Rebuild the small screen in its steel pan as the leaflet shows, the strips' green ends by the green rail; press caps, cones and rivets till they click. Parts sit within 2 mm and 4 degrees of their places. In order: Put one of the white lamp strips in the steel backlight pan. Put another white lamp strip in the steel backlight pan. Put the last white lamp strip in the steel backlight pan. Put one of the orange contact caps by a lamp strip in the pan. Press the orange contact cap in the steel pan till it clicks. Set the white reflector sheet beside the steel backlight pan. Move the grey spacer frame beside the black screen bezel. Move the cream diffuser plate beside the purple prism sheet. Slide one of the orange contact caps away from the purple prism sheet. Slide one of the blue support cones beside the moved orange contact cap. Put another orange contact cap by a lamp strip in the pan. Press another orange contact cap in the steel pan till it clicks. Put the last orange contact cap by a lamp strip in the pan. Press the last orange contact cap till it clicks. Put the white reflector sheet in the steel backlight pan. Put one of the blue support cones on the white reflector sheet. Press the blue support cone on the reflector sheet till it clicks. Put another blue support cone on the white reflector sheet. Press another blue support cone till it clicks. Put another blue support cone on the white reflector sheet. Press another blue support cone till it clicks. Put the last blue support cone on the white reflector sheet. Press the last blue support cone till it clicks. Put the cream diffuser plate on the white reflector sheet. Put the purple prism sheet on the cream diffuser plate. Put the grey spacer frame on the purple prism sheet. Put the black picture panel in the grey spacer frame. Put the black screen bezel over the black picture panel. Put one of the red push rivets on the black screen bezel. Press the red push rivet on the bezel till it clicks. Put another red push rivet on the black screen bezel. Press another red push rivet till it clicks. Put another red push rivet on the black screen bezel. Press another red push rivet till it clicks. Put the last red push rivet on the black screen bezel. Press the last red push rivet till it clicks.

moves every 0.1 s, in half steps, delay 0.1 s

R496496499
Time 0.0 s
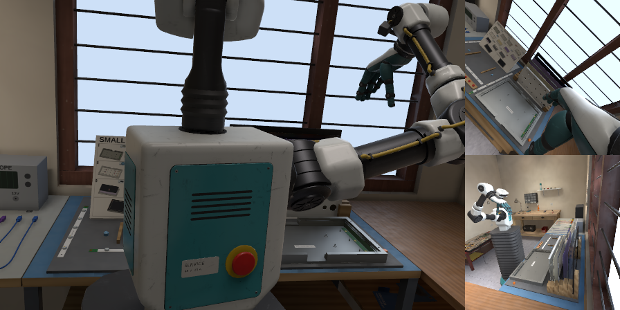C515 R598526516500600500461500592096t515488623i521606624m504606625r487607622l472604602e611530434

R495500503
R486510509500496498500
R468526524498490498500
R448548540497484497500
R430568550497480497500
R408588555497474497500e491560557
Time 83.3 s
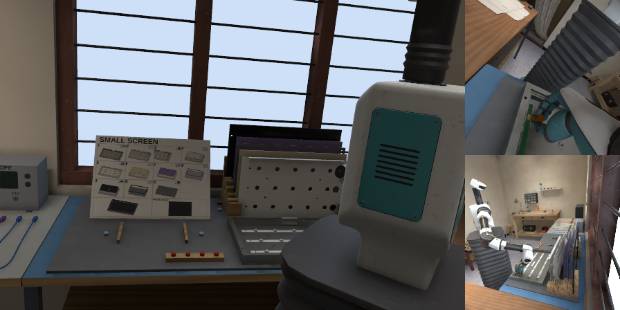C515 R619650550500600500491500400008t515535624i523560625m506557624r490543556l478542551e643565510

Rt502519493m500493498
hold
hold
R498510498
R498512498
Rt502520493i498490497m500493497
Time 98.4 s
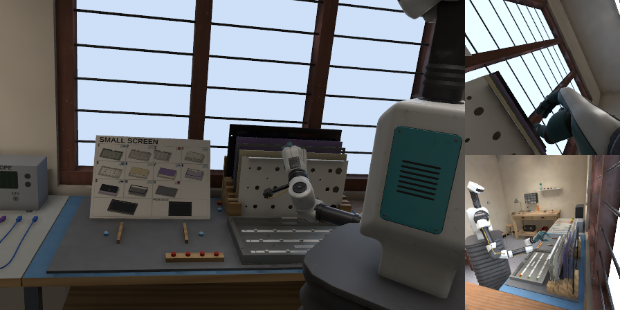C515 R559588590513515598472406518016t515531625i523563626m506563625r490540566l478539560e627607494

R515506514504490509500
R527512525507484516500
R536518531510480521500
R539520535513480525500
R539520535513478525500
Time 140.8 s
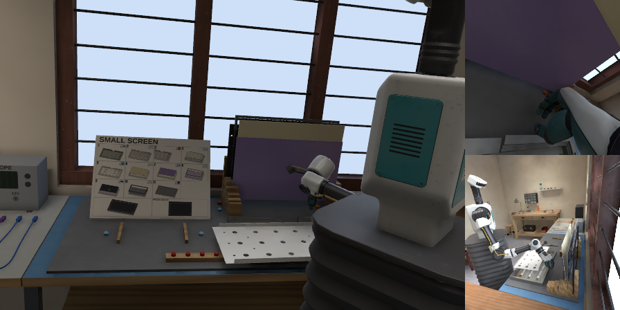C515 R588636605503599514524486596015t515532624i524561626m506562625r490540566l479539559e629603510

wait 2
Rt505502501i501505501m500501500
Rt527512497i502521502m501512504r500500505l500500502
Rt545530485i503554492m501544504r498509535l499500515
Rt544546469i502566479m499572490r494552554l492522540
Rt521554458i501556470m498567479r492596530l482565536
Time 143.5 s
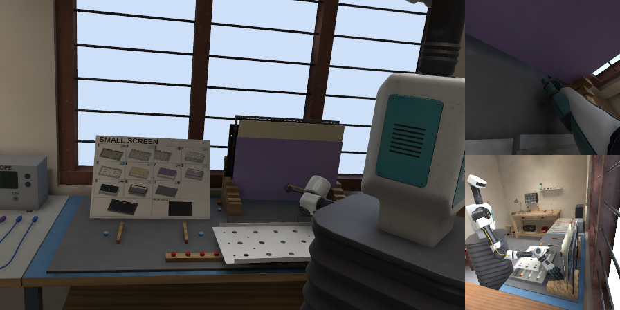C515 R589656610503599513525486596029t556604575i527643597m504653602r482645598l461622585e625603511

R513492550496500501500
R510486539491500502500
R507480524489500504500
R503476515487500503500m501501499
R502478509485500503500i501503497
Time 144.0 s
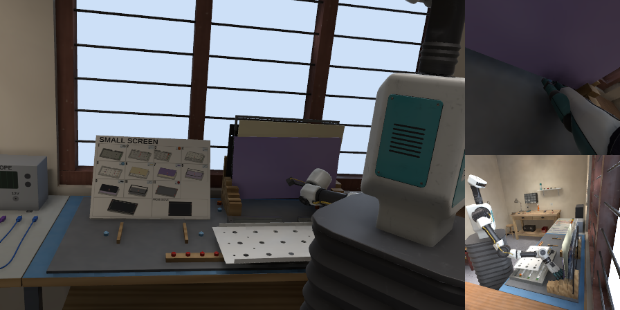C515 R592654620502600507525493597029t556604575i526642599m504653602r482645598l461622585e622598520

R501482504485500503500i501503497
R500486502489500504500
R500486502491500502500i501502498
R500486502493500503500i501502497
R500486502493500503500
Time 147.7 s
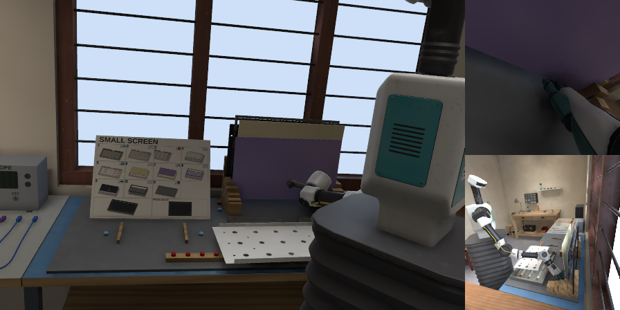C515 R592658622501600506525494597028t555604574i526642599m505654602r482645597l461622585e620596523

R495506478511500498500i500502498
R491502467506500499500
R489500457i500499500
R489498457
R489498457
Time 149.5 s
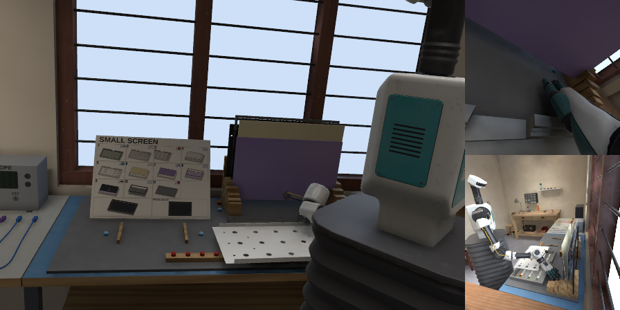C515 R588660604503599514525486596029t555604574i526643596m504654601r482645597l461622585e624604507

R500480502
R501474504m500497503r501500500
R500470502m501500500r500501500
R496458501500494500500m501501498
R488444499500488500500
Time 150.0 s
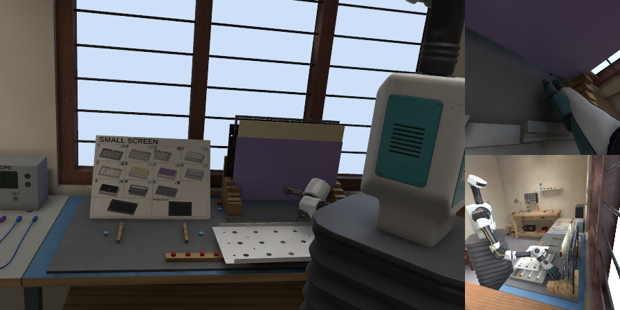C515 R588656604503599514525486596029t555604574i526643596m504653603r483645597l461622585e625604507

R480426498500480500500
R477418495500476500500
R477426495502476500500
R482446496500482500500
R490470498500490500500
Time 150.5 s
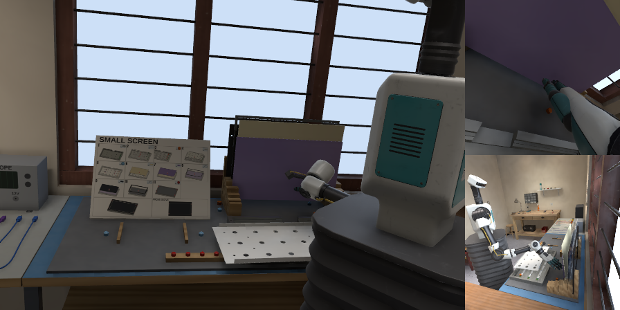C515 R583640604501599515509485599029t555604574i526643596m505653602r483645598l461622585e629604509

R496486499
hold
hold
R498502498
R498514498e502516502
R498530498e502534502
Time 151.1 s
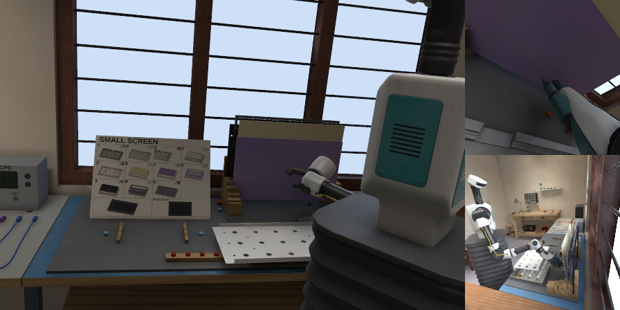C515 R582637604500599514505486599029t555604574i526643596m505653602r483645598l461622585e630603509

R500540498e503546505
R500532500e503540505
Re503520505
hold
R498492498
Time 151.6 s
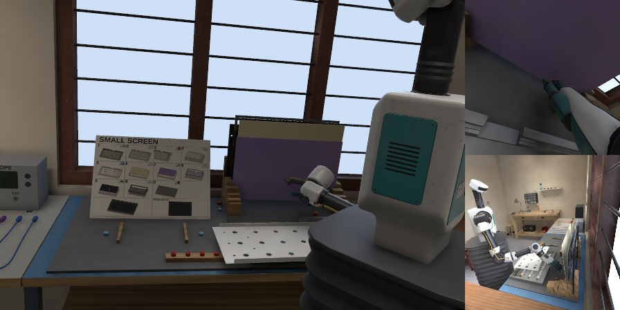C515 R582645604500599514505486599029t555604574i526643596m505653602r483645598l461622585e630612509

hold
hold
hold
R497520495500492498500
R496540491500486498500
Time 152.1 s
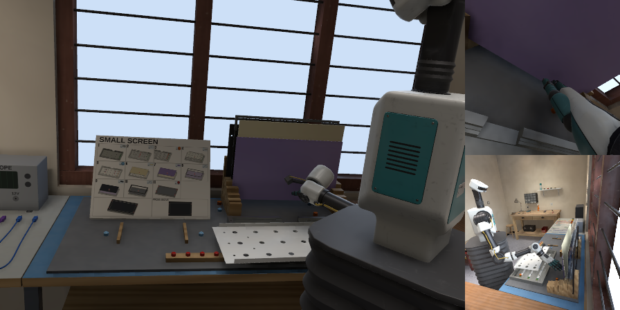C515 R582644604500599514505486599029t555604574i526643596m505653602r483645598l461622585e630611509

R494550489498484500500
R494542490500486500500
R495526495
hold
hold
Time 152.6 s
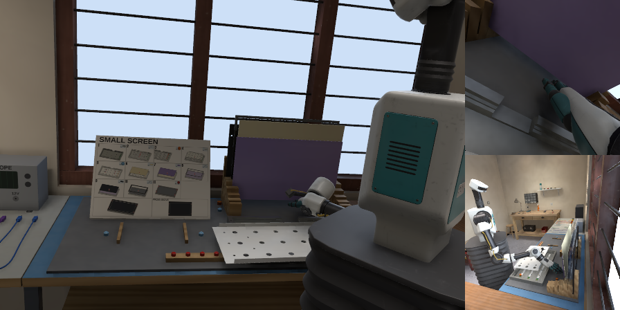C515 R581655603499599514494486599029t555604574i526643596m505653602r483645598l461622585e631612507

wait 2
R509502516
R517504533
R524504548
R527502555
R528498557
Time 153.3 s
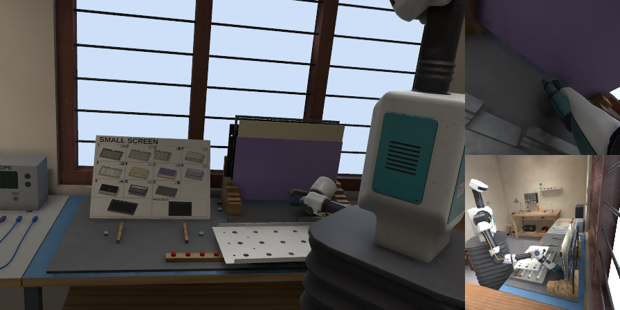C515 R584656610499599514494486599029t555604574i526643596m505653602r483645598l461622585e631610511

R530496558
R529494556
R525496553504500501500i500499501
R520500539506500499500
R514502528508500500500i500501500
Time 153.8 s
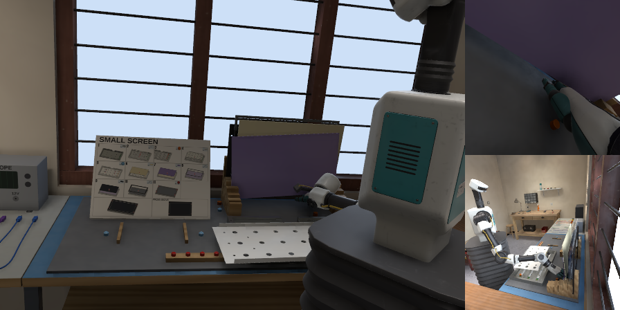C515 R591656623499599514494486599028t555604574i526642597m505653602r483645598l461622585e631605521

R508502518508500500500
R507502516508500502500
R505504515506500501500
R503510513
R500514508m499500500
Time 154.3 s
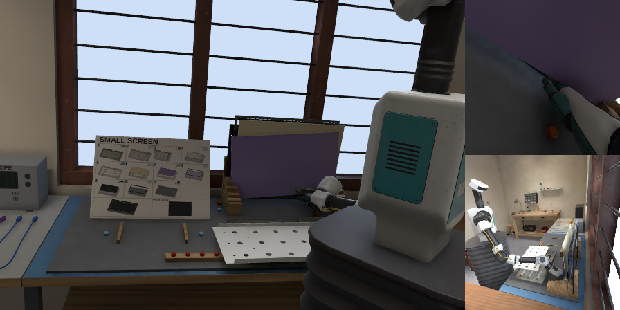C515 R593658630499598520494480598029t555604574i527643597m505653602r483645598l461622585e630604524

R500516502
R500516500
R499514496
R497506493500500500500
R495498487498500500500
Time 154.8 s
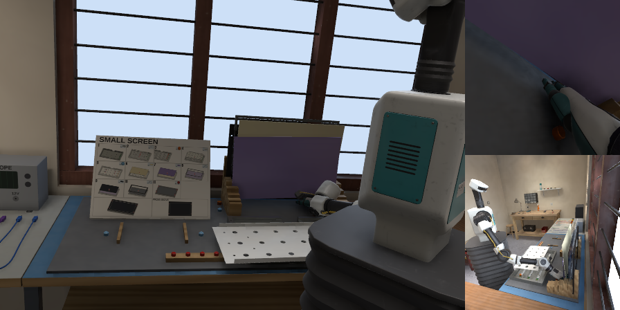C515 R593663631499598521494479598029t555604574i527643597m504654601r483645597l461622585e627603525

R490492479494500499500m501500501r500501499
R488490473490500498500
R485490466490500500500m501499502r500499500
R484492462m501497503r500500499
R482494459496500499500i500501499m500496504
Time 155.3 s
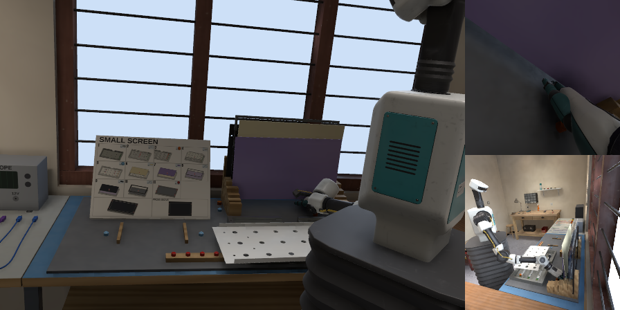C515 R591662625499599515494485599030t555604574i526643597m504655601r482645597l461622585e628605522

R482496461i500500499m500497503r500499501
R480496461m500499501r500499502
R480498459
R480498461
R480498461
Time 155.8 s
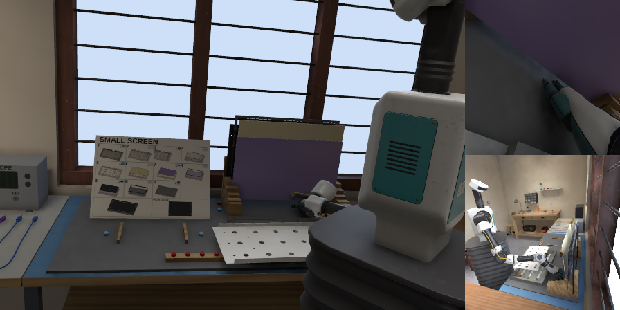C515 R586661615500599514494486599029t555604574i527643597m504654601r482645597l461622585e629608516

R480498461r500500499
R482498461r501500500
R480498461m500498502
R480498461
R482498463r500499501
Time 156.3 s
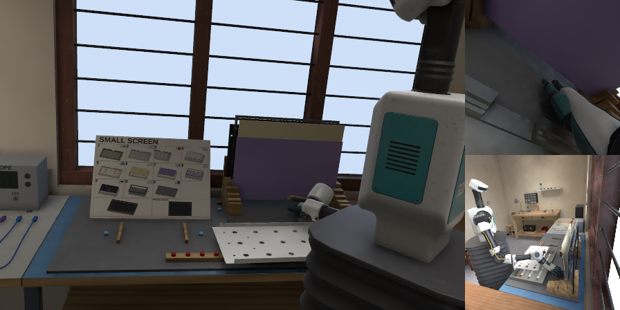C515 R581661606500599514494486599029t555604574i527643596m504654602r482646597l461622585e629611509

R485498468
R486498472
R490498479m501498502
R494498489
hold
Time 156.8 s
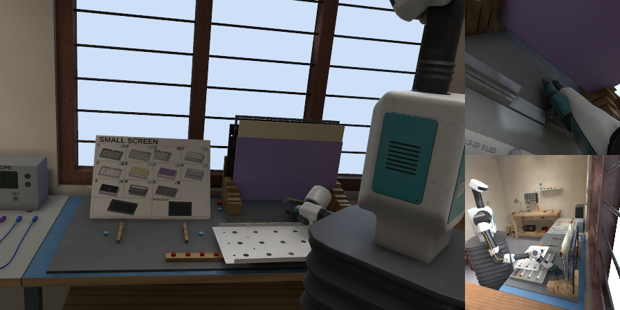C515 R578661599500599514494486599029t555604574i527643596m504653602r482645598l461622585e628613503

Rm501498503
hold
Rm500498503
hold
Rm500498502
hold
Rm500499501
R500494500m500498502
R500484500
R500476502
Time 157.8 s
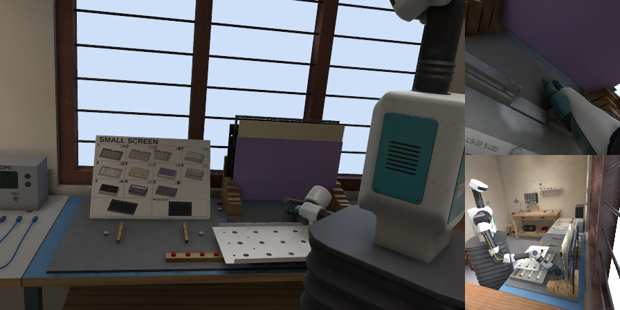C515 R578661599500599514494486599029t555604574i527643596m504653602r482645598l461622585e628614503

R500474502m500501500
R503464503498498498500m500502498
R510448502497494493500
R518426502495490485500
R528410502491484477500
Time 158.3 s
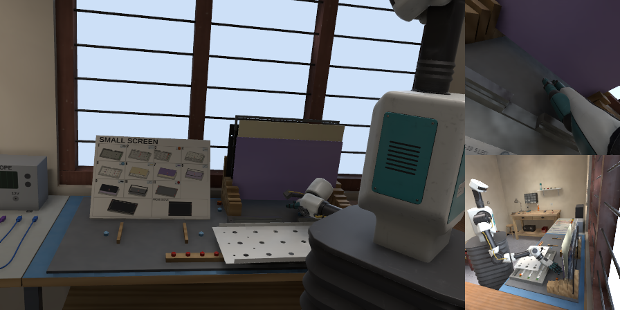C515 R579655600501599513493487599029t555604574i527643596m504653603r482645598l461622585e629613505

R534396502488480471500
R538392502487480468500
R538392502487480466500
R538394502487478466500
R536396502489478467500
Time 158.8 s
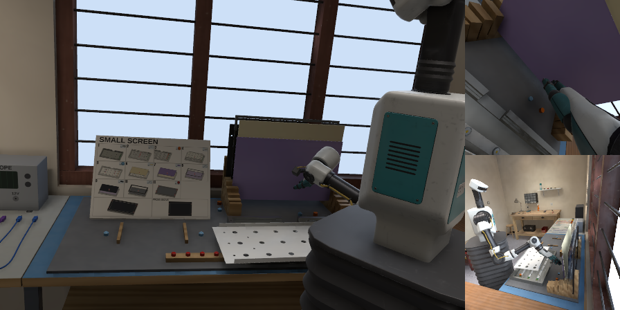C515 R589629601523597506475500597029t555604574i527643596m504654602r482645598l461622585e634607517

R534400502488480469500
R529418500489486475500
R521442498492490482500
R511468498496494491500
R505484497499498496500
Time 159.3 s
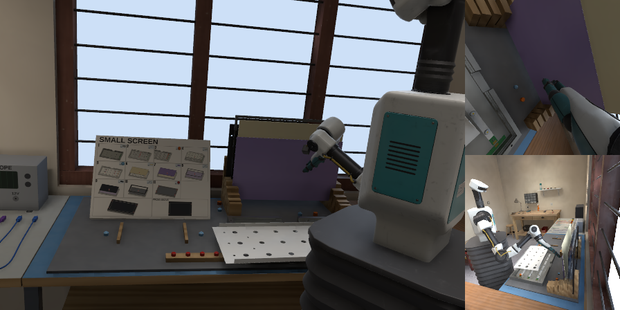C515 R598608601544590503462516591029t555604574i527643596m504654602r482645598l461622585e633600529

hold
R498496498
hold
B501501501
B506507509
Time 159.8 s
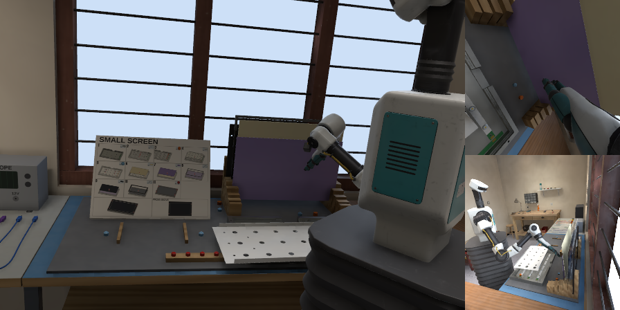C515 R598606601546589503462517591029t555604574i527643596m504654602r482645598l461622585e633599530

B516519523
B525531537
B531538545
B531538545
B526531538
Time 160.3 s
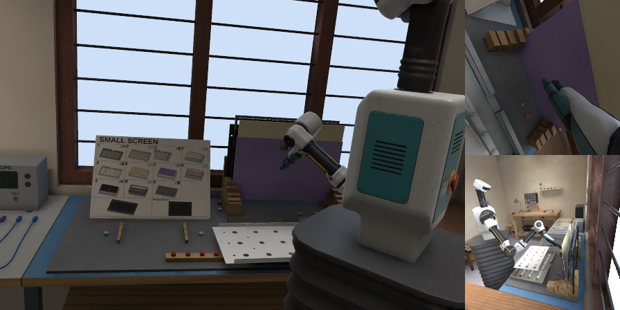C515 R570606598545589507453517587029t555604574i527643596m504654602r482645598l461622585e609600530

B516519524
B508509513
B510509514
B521517526
B531527539
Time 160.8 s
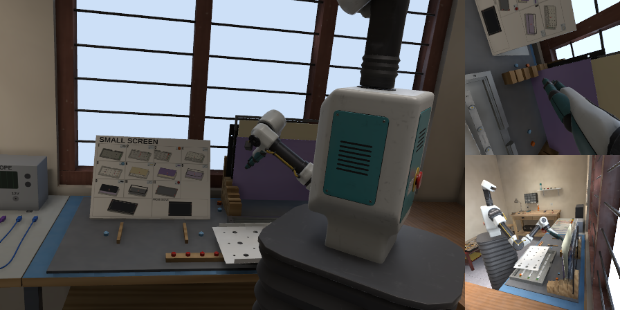C515 R544606593544589512446517582029t555604574i527643596m504654602r482645598l461622585e591599530

B536532545
B536531543
B529525535
B516514520
hold
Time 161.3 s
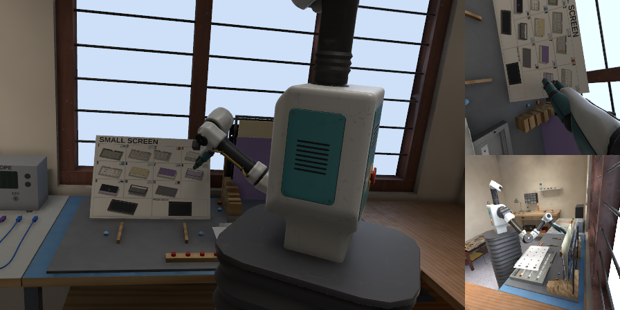C515 R495607583544588518435518574029t555604574i527643596m504654602r482645598l461622585e554599527

hold
hold
hold
hold
hold
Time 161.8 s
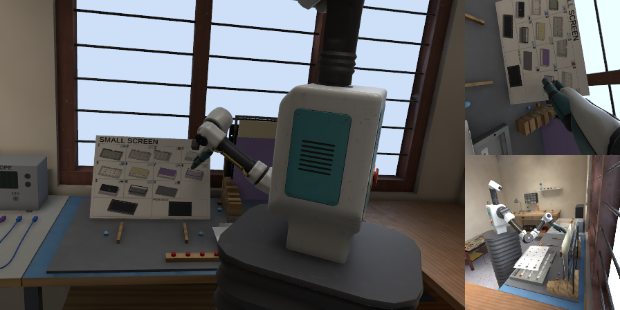C515 R497607584542589518434517573029t555604574i527643596m504654602r482645598l461622585e552599527

hold
hold
hold
hold
R506500499501498494500
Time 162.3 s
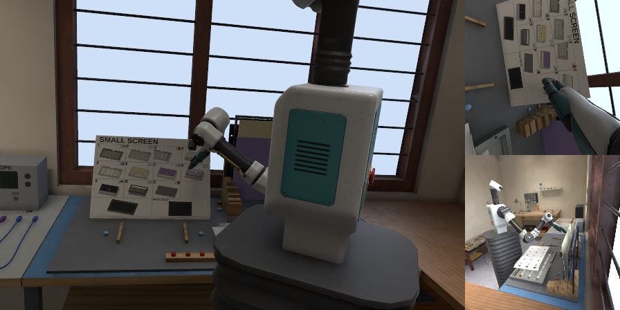C515 R495607583543589518434517573029t555604574i527643596m504654602r482645598l461622585e552599527

R514502503501494486500
R523506507501490476500
R532508511503488470500
R539512511502488466500
R541514511502488464500
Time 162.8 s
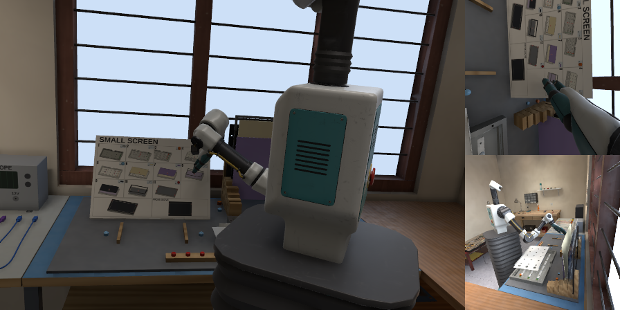C515 R500608585554582522433526569029t555604574i527643596m504654602r482645598l461622585e551599527

R539512511502486464500
R538512513504486464500
R540512513504486464500
R541514511502486464500
R543516511502486464500
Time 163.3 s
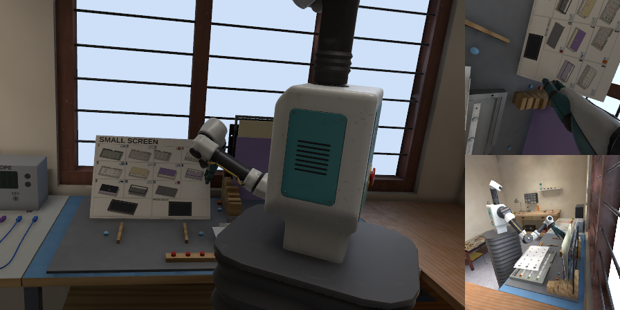C515 R511611589573561531436545562029t555604574i527643596m504654602r482645598l461622585e552601525

R541520511502486464500
R539542511503488466500
R531560509502490472500
R521560505502494484500
R508544502501496494500
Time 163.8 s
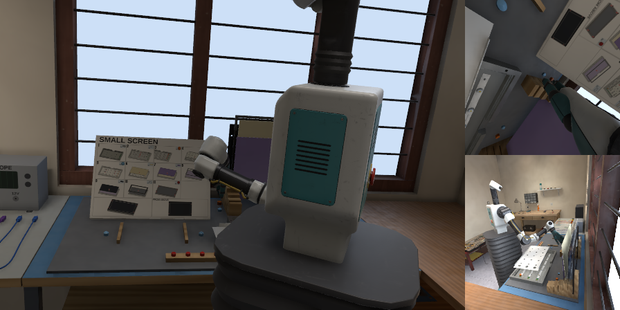C515 R520618593583539539445561557029t555604574i527643596m504654602r482645598l461622585e556604521

R502522498500498498500
hold
hold
hold
hold
R497504512
